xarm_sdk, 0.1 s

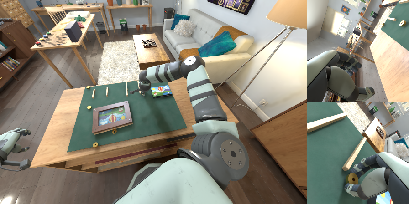R 597 -273 24, 1 0 -100, 90 -43 1, 19, tips 13 21 104, 20 53 106, 5 53 105, -8 34 53. L 523 328 158, 41 10 -91, -89 27 -37, 47, tips 12 -10 104, 17 -69 105, 3 -69 105, -11 -69 102. Base. Head -34 52. Camera 117 -41 600, 51 -34 -79, -56 -83 0
right.set_servo_cartesian([597.1, -272.7, 24.3, 179.7, -0.1, 64.8])
right.set_gripper_position(202)
right.move_thumb(12.6, 21.2, 104.3)
right.move_index(20.2, 52.6, 105.6)
right.move_middle(5.4, 53.5, 104.7)
right.move_ring(-8.2, 33.8, 53.1)
left.set_servo_cartesian([523.4, 328.0, 157.9, -157.9, 11.5, -102.0])
left.set_gripper_position(493)
left.move_thumb(12.3, -9.6, 104.0)
left.move_index(17.5, -69.3, 104.9)
left.move_middle(3.4, -68.7, 105.1)
left.move_ring(-10.9, -69.4, 101.8)
base.move(0.0, 0.0, 0.0)
head.move(-33.7, 52.2)

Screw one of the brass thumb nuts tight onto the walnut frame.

right.set_servo_cartesian([596.5, -272.3, 38.2, 179.7, -0.1, 64.8])
right.set_gripper_position(49)
right.move_thumb(13.7, 31.9, 101.7)
right.move_index(19.2, 45.9, 103.7)
right.move_middle(5.4, 49.6, 103.5)
right.move_ring(-8.2, 33.8, 51.1)
left.set_servo_cartesian([523.3, 328.0, 158.0, -157.9, 11.5, -102.0])
left.set_gripper_position(498)
left.move_thumb(12.4, -8.8, 104.7)
left.move_index(17.5, -69.6, 104.9)
left.move_middle(3.4, -68.9, 105.7)
left.move_ring(-10.9, -69.5, 101.8)
